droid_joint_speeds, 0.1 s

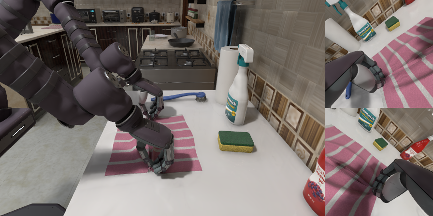R joints -22 40 -17 108 -97 9 95, 690 -85 926, 0 0 -100, 100 10 0, 0, tips 15 31 139, 21 42 141, 5 41 140, -13 43 136, -27 45 121. L joints 4 33 8 115 -107 24 100, 665 165 926, 0 -1 -100, -100 -9 0, 0, tips 15 -33 140, 20 -46 141, 5 -43 140, -13 -43 136, -27 -45 121. Torso joints 537. Camera 713 -488 1306, -1 88 -47, 100 0 -1

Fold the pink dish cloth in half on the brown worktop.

[0.25, -0.23, 0.57, -0.12, 0.97, 0.45, -1.08, 1.00, 0.000, 0.000, 0.000, 0.000, 0.000, 0.000, 0.000, 0.000, 0.000, 0.000, 0.000, 0.000, 0.000, 0.000, 0.000, -0.16, -0.20, 0.06, -0.10, 0.82, 0.08, -0.71, 1.00, 0.000, 0.000, 0.000, 0.000, 0.000, 0.000, 0.000, 0.000, 0.000, 0.000, 0.000, 0.000, 0.000, 0.000, 0.000, 0.000]
